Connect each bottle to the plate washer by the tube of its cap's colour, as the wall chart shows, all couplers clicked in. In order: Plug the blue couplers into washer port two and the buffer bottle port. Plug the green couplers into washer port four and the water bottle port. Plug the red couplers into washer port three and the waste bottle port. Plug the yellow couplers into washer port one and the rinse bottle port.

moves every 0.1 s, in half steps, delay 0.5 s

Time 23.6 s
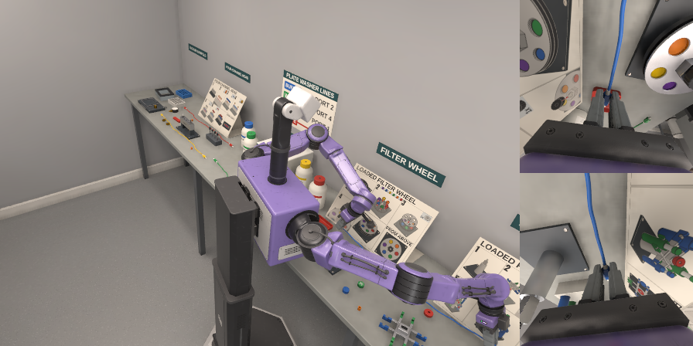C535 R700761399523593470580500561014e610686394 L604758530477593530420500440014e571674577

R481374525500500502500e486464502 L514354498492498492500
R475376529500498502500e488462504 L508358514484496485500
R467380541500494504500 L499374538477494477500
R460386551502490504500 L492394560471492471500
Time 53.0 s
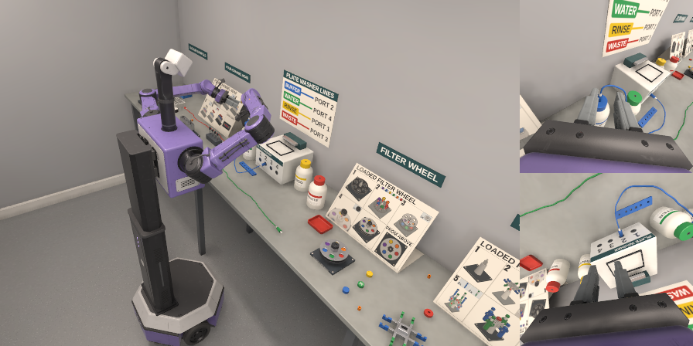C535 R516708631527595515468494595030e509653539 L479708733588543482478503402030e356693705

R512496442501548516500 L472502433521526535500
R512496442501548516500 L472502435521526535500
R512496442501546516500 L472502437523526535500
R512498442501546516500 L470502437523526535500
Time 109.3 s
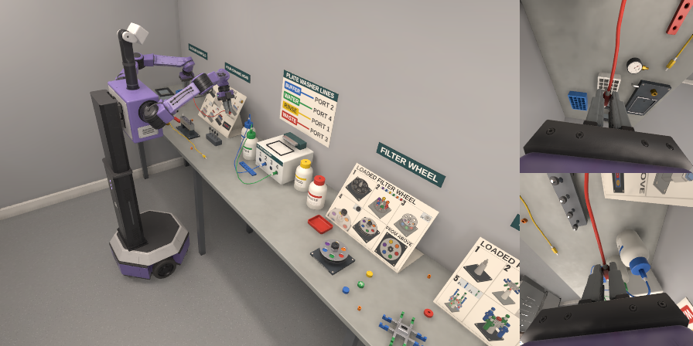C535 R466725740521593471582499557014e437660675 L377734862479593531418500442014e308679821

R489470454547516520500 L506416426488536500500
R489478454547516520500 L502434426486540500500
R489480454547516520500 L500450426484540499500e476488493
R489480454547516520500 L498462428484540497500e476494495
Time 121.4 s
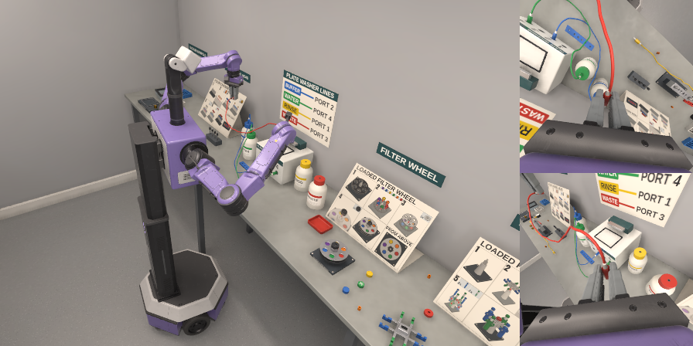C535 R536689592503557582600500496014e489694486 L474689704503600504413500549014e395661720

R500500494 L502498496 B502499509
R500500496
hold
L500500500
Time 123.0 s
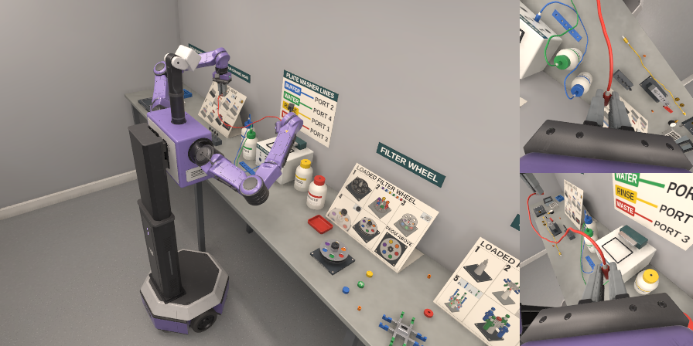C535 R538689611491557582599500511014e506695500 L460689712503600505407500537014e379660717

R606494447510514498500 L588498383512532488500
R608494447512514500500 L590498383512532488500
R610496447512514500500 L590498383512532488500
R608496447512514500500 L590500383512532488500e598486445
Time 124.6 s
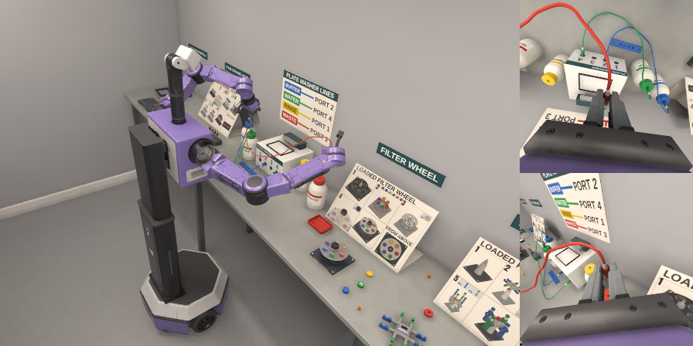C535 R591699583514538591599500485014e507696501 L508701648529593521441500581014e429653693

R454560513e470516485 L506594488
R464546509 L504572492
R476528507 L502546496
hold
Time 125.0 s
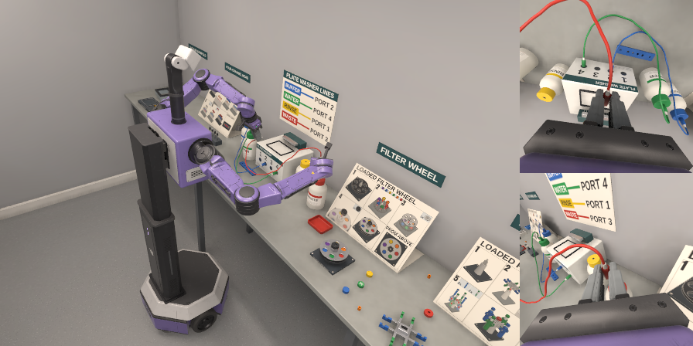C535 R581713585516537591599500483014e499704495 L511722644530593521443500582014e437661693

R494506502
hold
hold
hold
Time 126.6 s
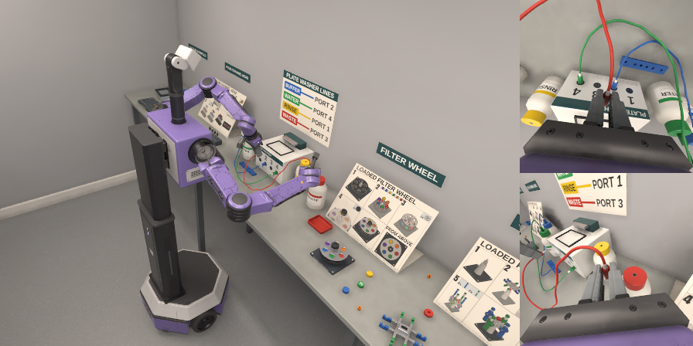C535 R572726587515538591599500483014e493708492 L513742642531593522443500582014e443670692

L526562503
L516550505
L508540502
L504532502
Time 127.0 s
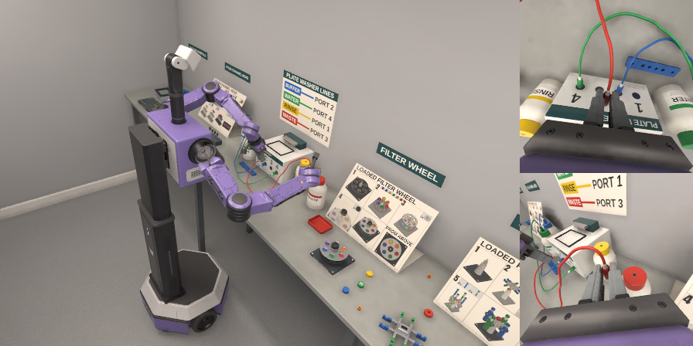C535 R572726587515538591599500483014e493708492 L518751642530593522443499582014e447676690

L504524502
L506514504
L508506506
L508502508
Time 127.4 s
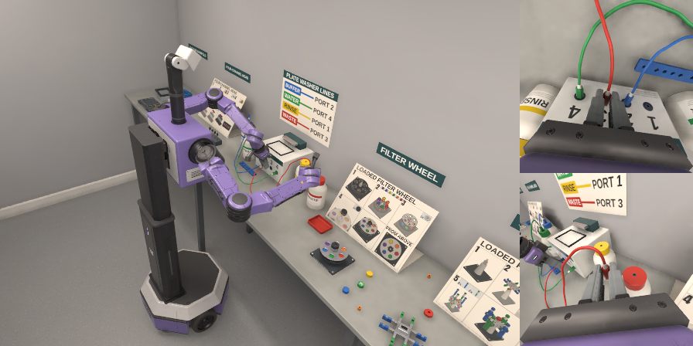C535 R572726587515538591599500483014e493708492 L523762643530593522443499582014e451684687

L510500510500500498500
L510500510
L510500510
hold
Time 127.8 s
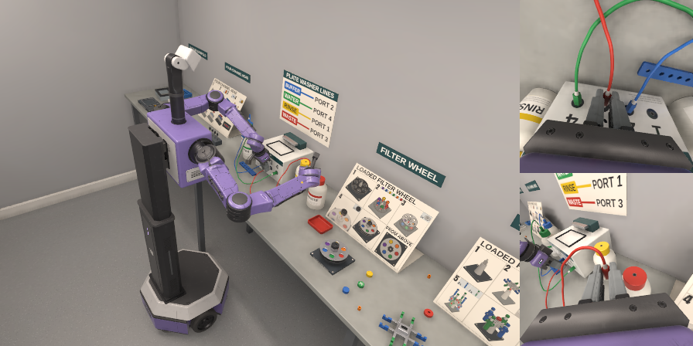C535 R572726587515538591599500483014e493708492 L524766643531593522443500582014e451687687

hold
hold
hold
hold
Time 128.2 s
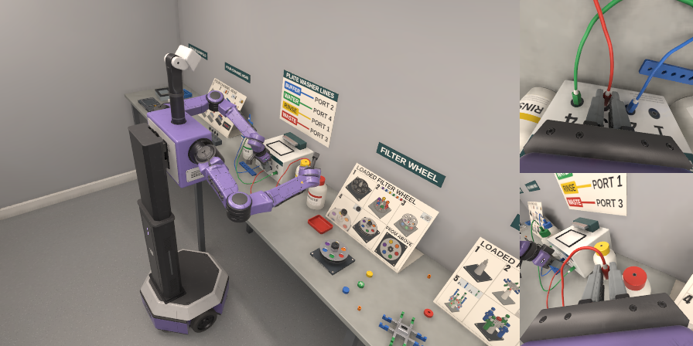C535 R572726587515537591599500483014e493708492 L525766644531593521443500582014e451687687

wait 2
L512500510502498498500
L516500515
L517500517504498496500
L519500519
L521500521
L525500525504500494500
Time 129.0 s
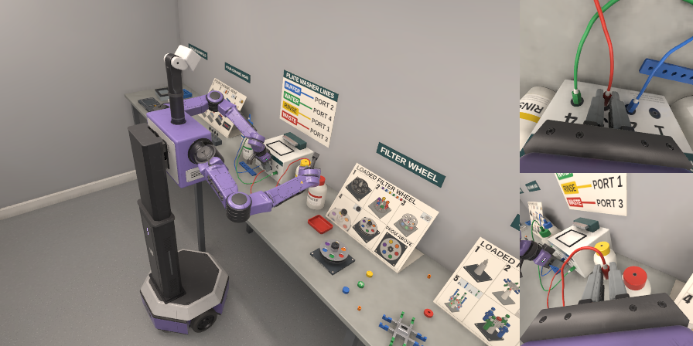C535 R571725587515537591599500483014e493708492 L525766644531593521443500582014e451687687

L527500527
L531500529
L527500525504498494500
hold
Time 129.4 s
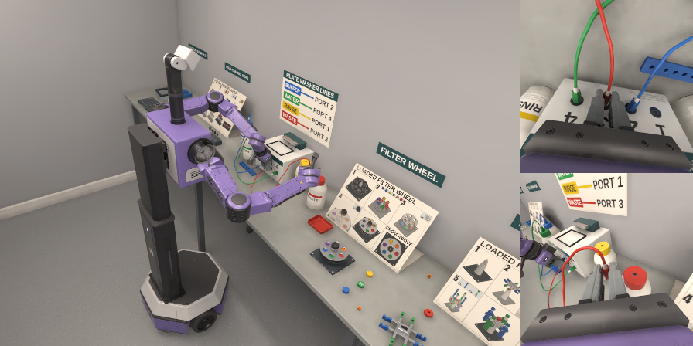C535 R571725587516537591599500483014e492708492 L526766645531593522443500582014e452688687

hold
L523500523
L519500519504498494500
L512500512502500496500
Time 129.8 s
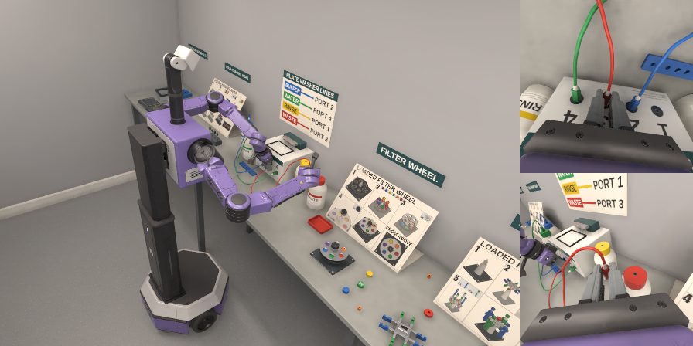C535 R571725587516537591599500483014e492708492 L527766645531593522443500582014e452688687

L502500504502500498500
L494498498500500500500
L492498496
L492498496500500502500
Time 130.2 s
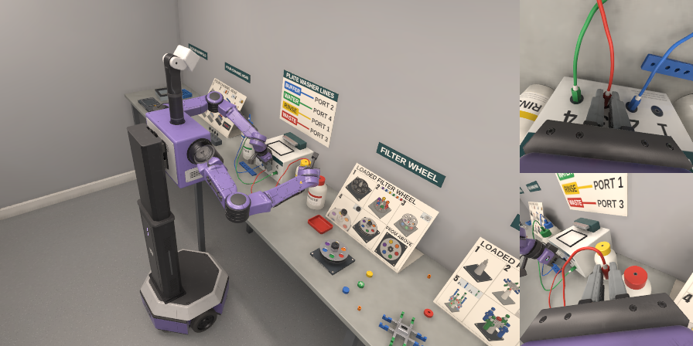C535 R571725587516537592599500483014e492708492 L527766645531593522443500582014e452688686

hold
hold
hold
hold
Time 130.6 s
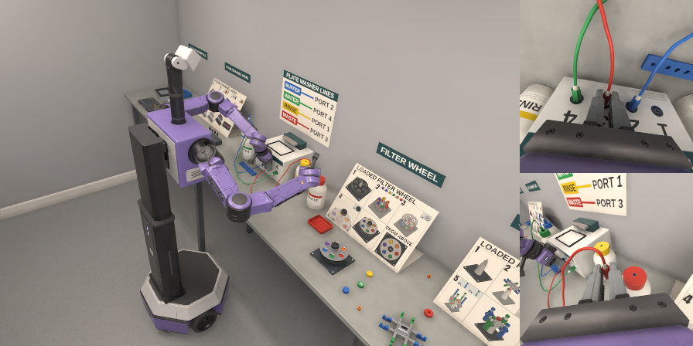C535 R572726587515538591599500483014e493708492 L527766645531593522443500582014e452687687

hold
L498498500500500500500
hold
hold
hold
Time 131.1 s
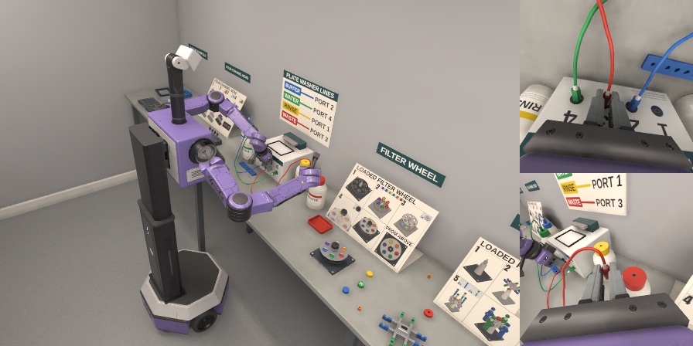C535 R572726588515538591599500483014e493708492 L527766645531593522443500582014e452687687

L498498500
hold
hold
hold
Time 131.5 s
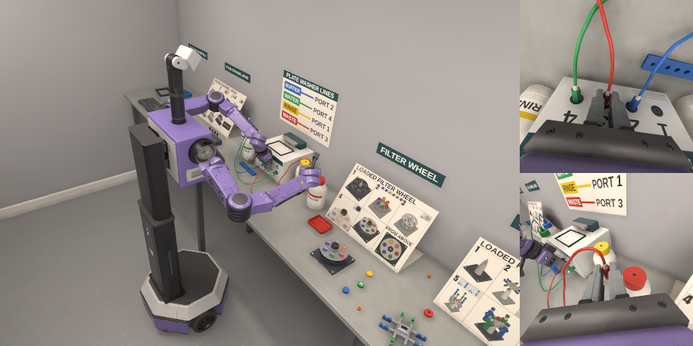C535 R572726587515538591599500483014e493708492 L527766645531593522443500582014e452687687

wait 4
L498500500500500500516
hold
hold
hold
R502500500 L500498500
R514500502 L498486498
R528502505 L492470496
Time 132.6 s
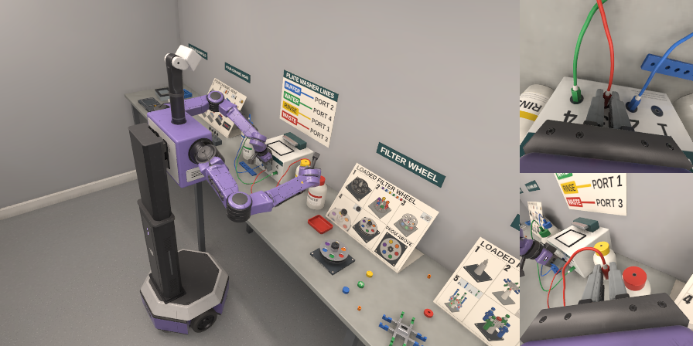C535 R572726587515538591599500483014e493708492 L527766645531593522443500582028e452687687

R548502510 L488446494
R562506512 L486428496
R568508512 L478410497
R562510510 L466398497
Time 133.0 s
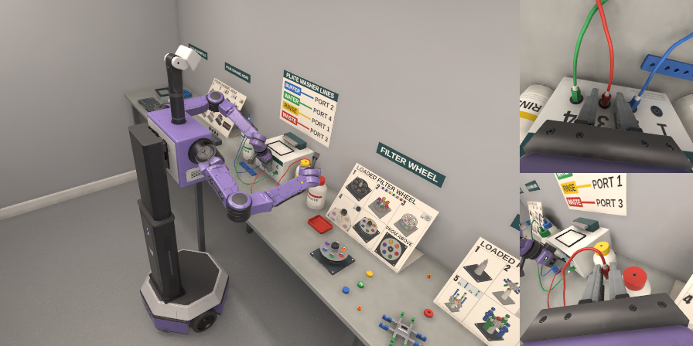C535 R572726587515538591599500483014e493708492 L527766645531593522443500582030e452687687

R546516507 L454392497
R528522503 L446390498
R512526500 L446398496
R504524500 L452410498
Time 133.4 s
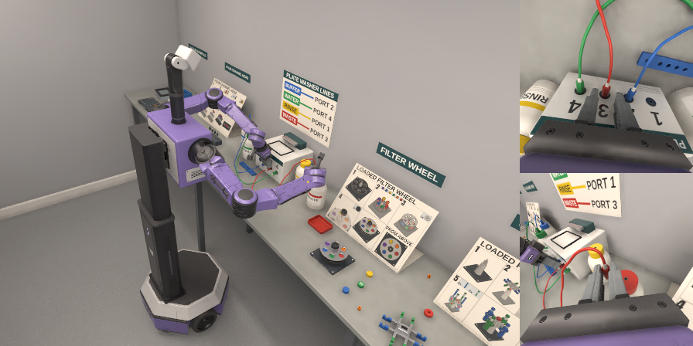C535 R579726589515537592599500484014e498706495 L525758644531593522443500582030e450683687

R502520500 L460426497
R500516502 L470442499
R500514500 L480462499
R500514500
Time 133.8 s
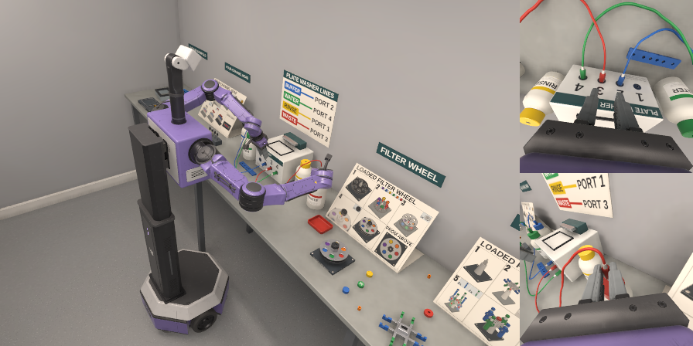C535 R586729590515537591599500484014e504701499 L519742644531593522443500582030e446673690

R500514500498500500500
R502516500
hold
L500500500
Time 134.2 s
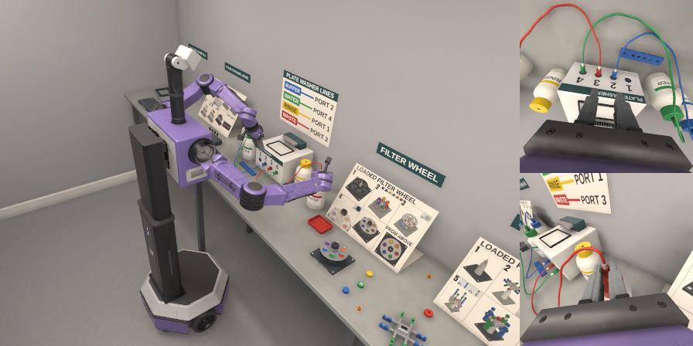C535 R586732590515537591599500483014e505701499 L513731644531593522443500582030e440665693

hold
hold
hold
hold
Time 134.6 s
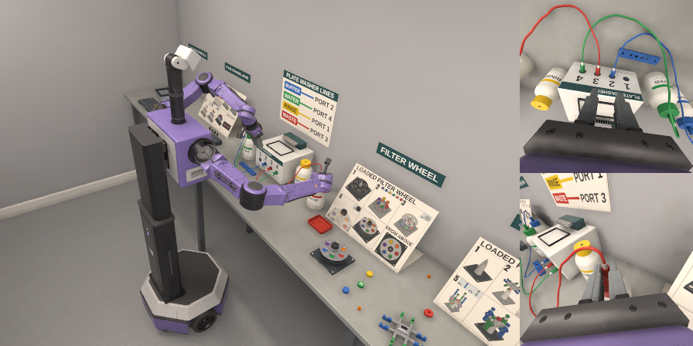C535 R587734590516537591599500483014e505701500 L512729644531593522443500582030e439664693

hold
R500512498
R500518498496500502500
R502524498
R502528498494500504500
R504532496
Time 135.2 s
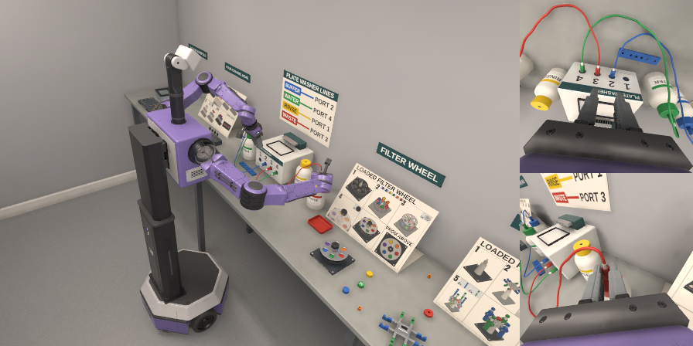C535 R587734590516537591599500483014e505701500 L512729644531593522443500582030e439664693

R504538496492500504500
R504542496
R506542496492500506500
hold
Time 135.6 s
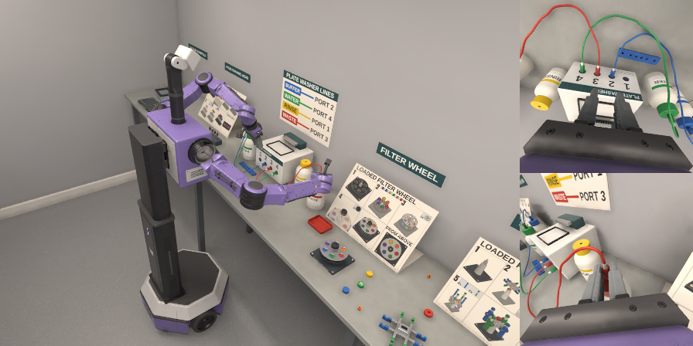C535 R587735590516537591599499483014e506700500 L512729644531593522443500582030e439664693

R506540496
hold
R504538496
R504530496492500504500
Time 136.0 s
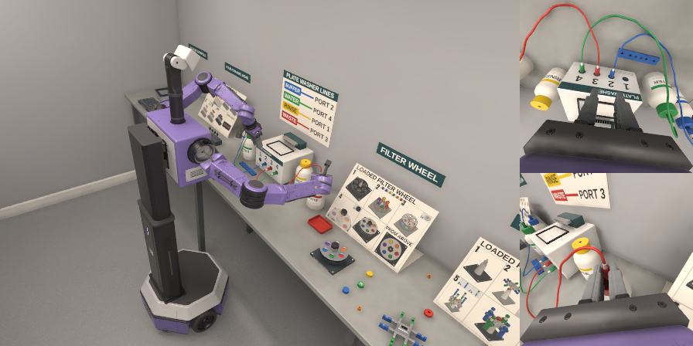C535 R587736590516537591599500483014e506700501 L511729644531593522443500582030e439664693

R502518498494500502500
R498506498496498500500
R496496500498498500500
R496494500
R496494500500500500500
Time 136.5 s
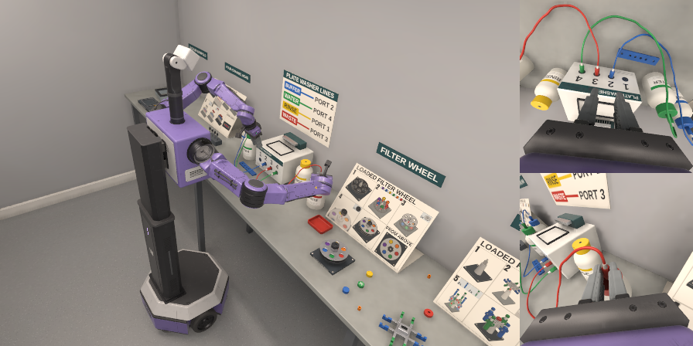C535 R587736590515537592599500483014e507700501 L511729644531593522443500582030e439664693

hold
hold
hold
hold
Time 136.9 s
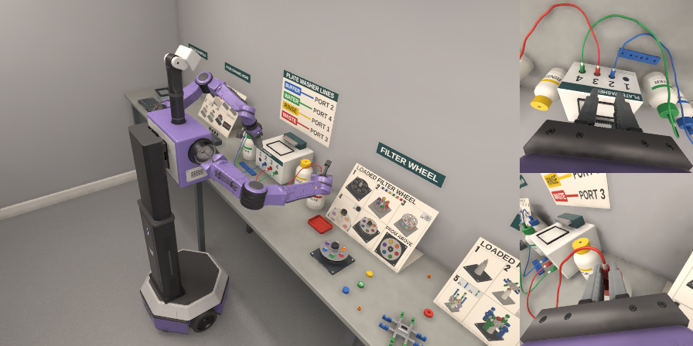C535 R587736590515537591599500484014e506701500 L512729644531593522443499582030e439664693

hold
R498498500500500500500
hold
hold
hold
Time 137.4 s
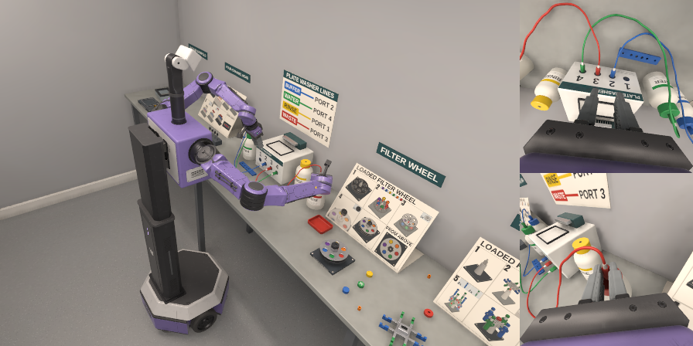C535 R587736590515538591599500483014e505701500 L512729644531593522443499582030e439664693

R498498500500500500516
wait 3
R498500492 L500492500
R495492472 L500470500
R492476450 L498440500
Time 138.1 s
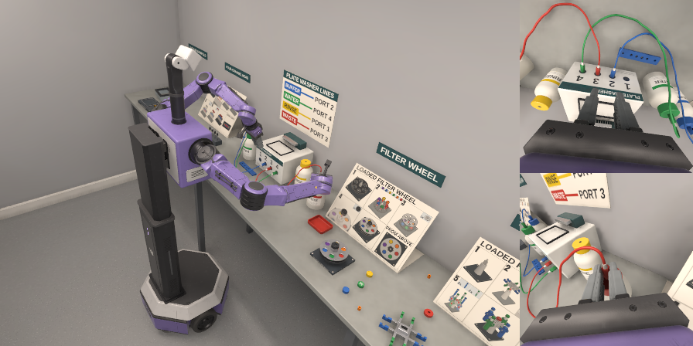C535 R587735590515538591599500483030e505701500 L512729644531593522443499582030e439664693

R488456428 L496408502500496500500
R486434424 L488394512498490500500
R488408434 L475402529494478500500
R488388452498498500500 L460426549488468502500
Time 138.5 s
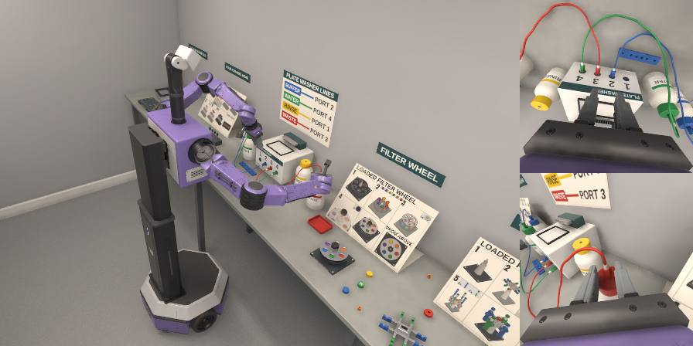C535 R586736589515538591599500483030e505701499 L512728644531593522443499582030e439663693

R483374469494496498500 L452456563486460502500
R472380487488492498500 L446478568484454503500
R458404507478486495500 L444490570484452503500
R445432524470480493500 L444494568484452503500
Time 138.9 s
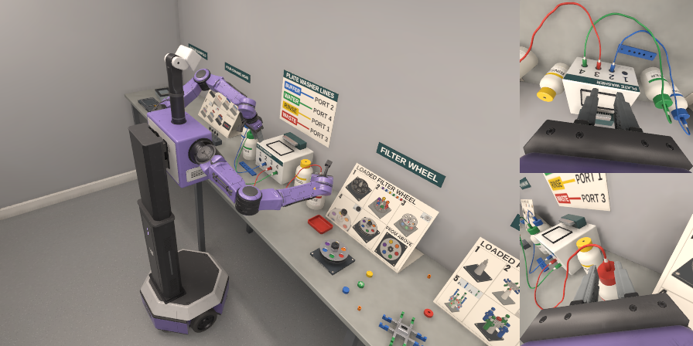C535 R585730581516538591599500483030e500704496 L512718644530593522442500581030e436659692

R437464538464476491500 L444496566484452503500
R432484548462474491526 L446498568484452503526
R430498550460474491500 L446498570484452503500
R430502552460474491500 L444498568486452504500
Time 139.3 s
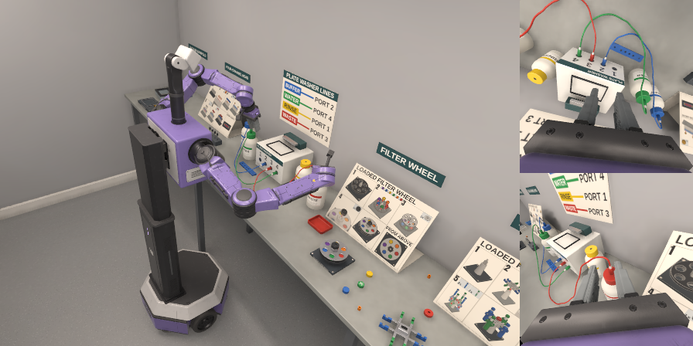C535 R582711574514541590599499486030e498705495 L504708653525595521426505567030e427656699

R432504550460474491500 L444496568486452504500
R432504550460474491500 L444496566486452504500
R434504548460474491500 L446496566484452501500
R432502548460476491500 L446496566484452501500
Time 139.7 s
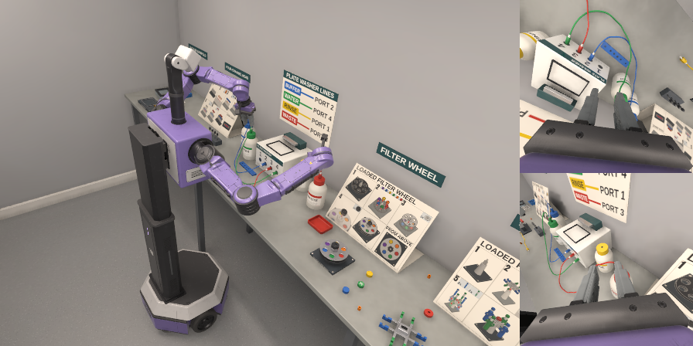C535 R572704580505556583600493499055e501701496 L496707664518597518411509545055e418657707

R432500548460476491500 L446496566484452503500
R432500548460474491500 L446496566484452503500
R435500546462474491500 L446496566484452503500
R437502546462474491500 L446496566484452503500e435530526
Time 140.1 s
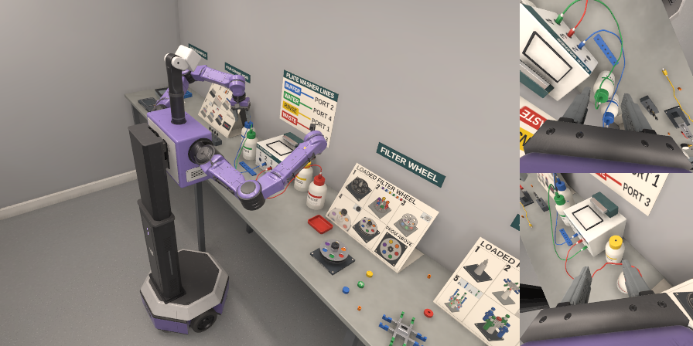C535 R563705586499570571599490512056e504698499 L488707673513598515403510523056e411658711

R437502546462474491500 L446496566484452503500
R436500548460474491500 L446496566486454504500
R435498546460474491500e536444567 L446496566486454504500
R439498544462476491500 L448496564486454504500
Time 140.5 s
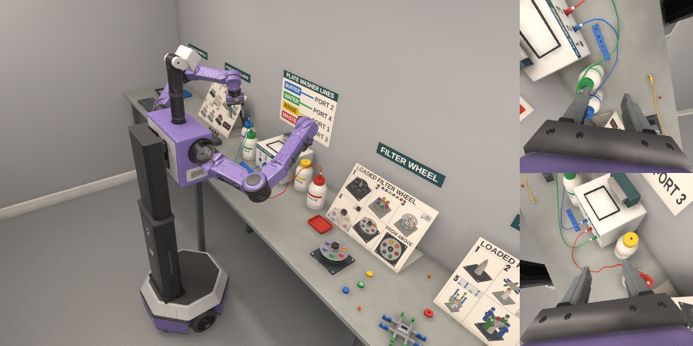C535 R553705594494584554596489528056e509692503 L480706683509599509401510497056e401662717

R443500540466478491500 L454496559486458502500
R453500535470482493500 L460496549488464502500
R461500527476484495500 L469498539490470502500
R471498519482488495500 L475498529494478502500
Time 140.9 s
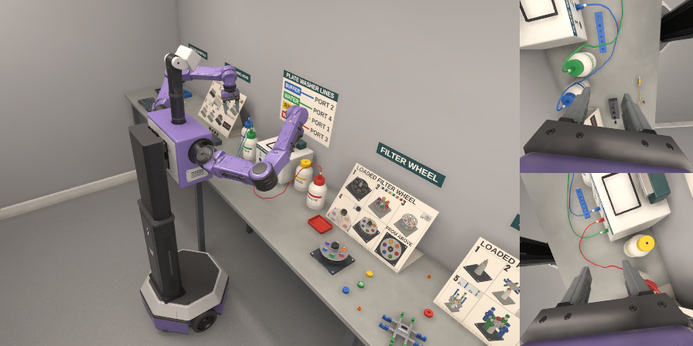C535 R542705602492594532589492544056e516682514 L471706695506600502405506468056e388667721

hold
hold
R498500502
hold
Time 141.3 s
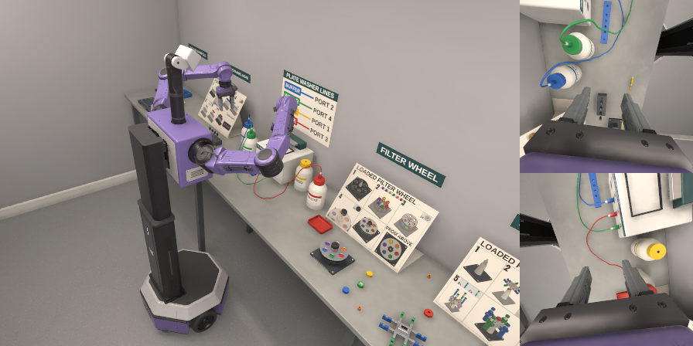C535 R534705608494599515584497555056e519676522 L465705703506600496414503450056e382670722

L500500500
hold
B499500498
B497500492
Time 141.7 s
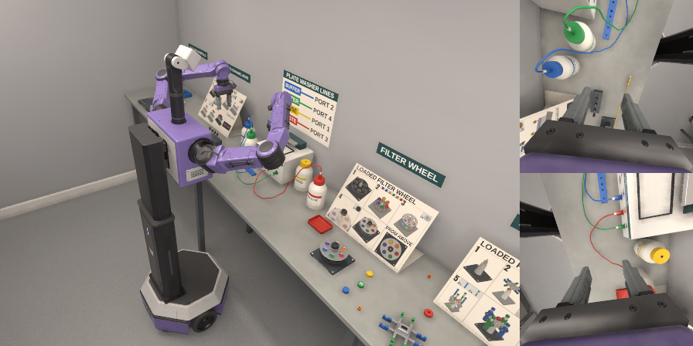C535 R531705610495600507581500559056e520672527 L461705707505600494419501442056e378671723

B494500481
B491500469
R498500494 L500498496 B487501458
B483501448
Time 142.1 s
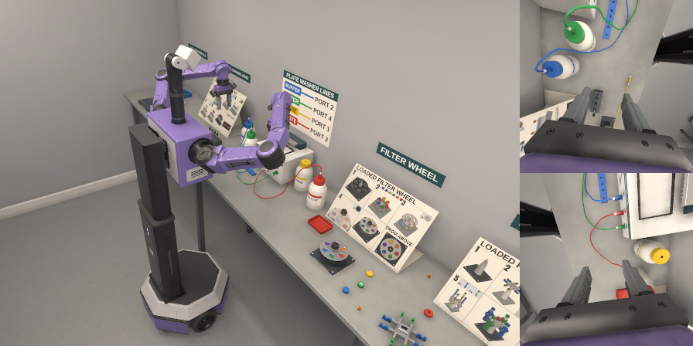C535 R531705611495600507581500559056e521672527 L462705707505600494419501442056e378671723

R498498494 L500498496 B480501439
R498498496 B478501432
R498498498500502500500 L500500498 B476502425
B474502420
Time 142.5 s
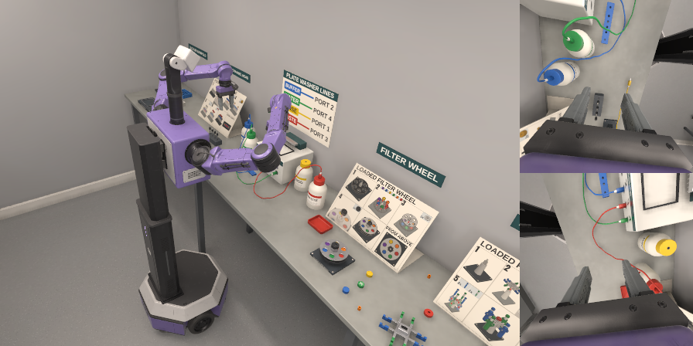C535 R529705599496600507585500553056e512672516 L467705701505600493415501448056e385671723

R498500498 L500500498 B473502418
B472502417
B472502416
B473502417
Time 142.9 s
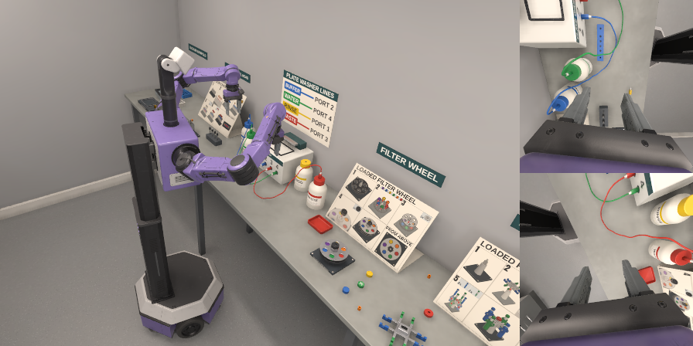C535 R520705572497600508593500536056e488672494 L478705683503600493406501465056e402671720

B474502421
B476502426
B478502433
B481501441
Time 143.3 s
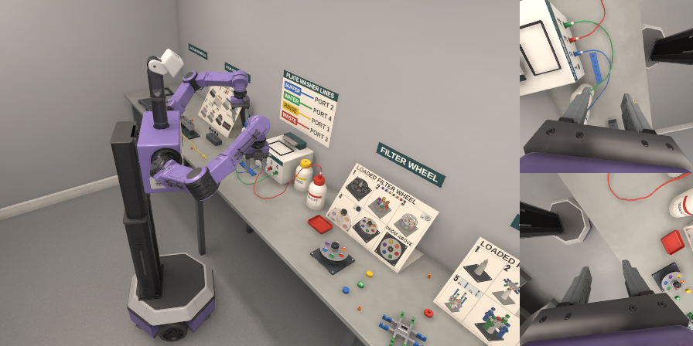C535 R501705540499600509599500512056e451672472 L487705658501600492401501488056e422671713

R502500502 B483501450
B487501459
L502500504 B490501469
R504500502 B494501482
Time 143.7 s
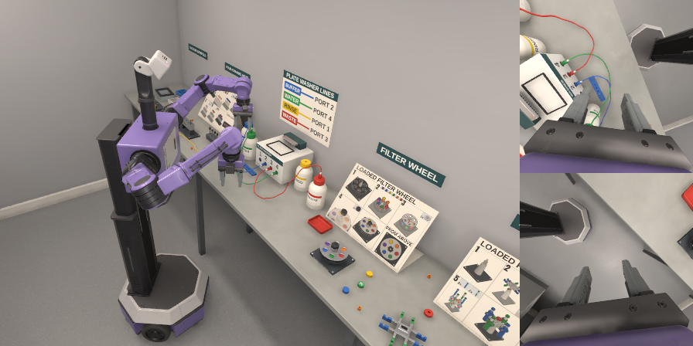C535 R478705517501600509600500490056e415672461 L490705635500600492400501510056e438671702

B496500494
R504500504500498500500 L502502504 B492500507
B482500520
B468499535
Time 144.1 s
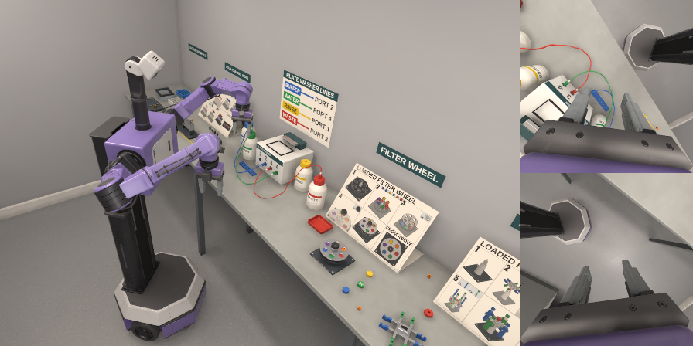C535 R463705506502600508598500478056e394672458 L489705622499600492402501522056e446671694

R490494506 L488496506 B456498549
L486494508 B445497559
R492494506 B438497565
R498498502 L496498502500498500500 B433496570
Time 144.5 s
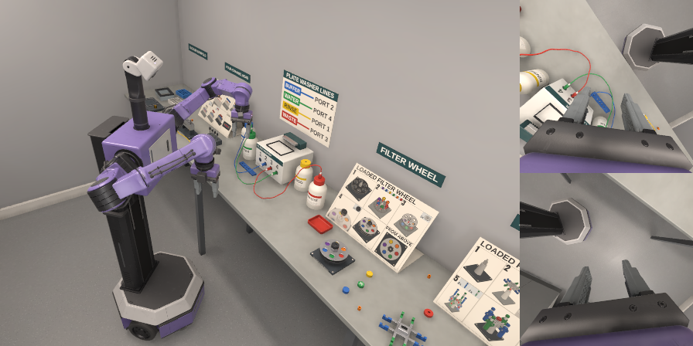C535 R462706507501600509598501479056e391672459 L487705623498600492402500521056e442671696

L498498498 B432496573
B433495572
L498498498500500500500 B437496567
B443496560
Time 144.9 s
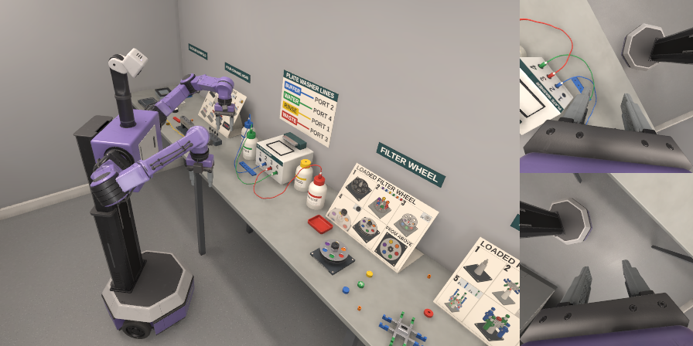C535 R453705523501600509600500492056e391672465 L463705642500600492400500508056e416671706

B452497549
L506502496 B463498538
R508504496 B475499524
L510504498 B489499511
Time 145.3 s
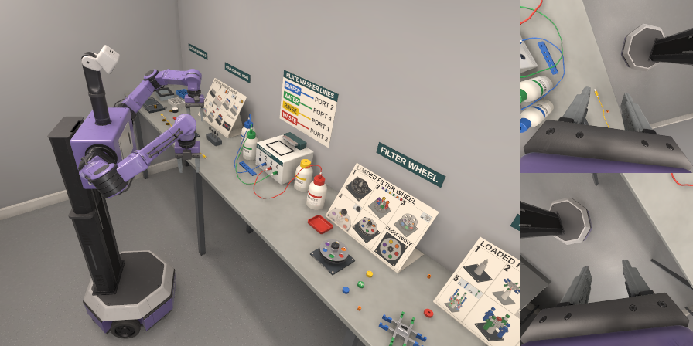C535 R437705545499600509599500513056e388672475 L423705663501600492401500487056e364671716

R508504496 L510504498 B503499508
B516500517
R508504502 B529500534
L506502506 B541501549
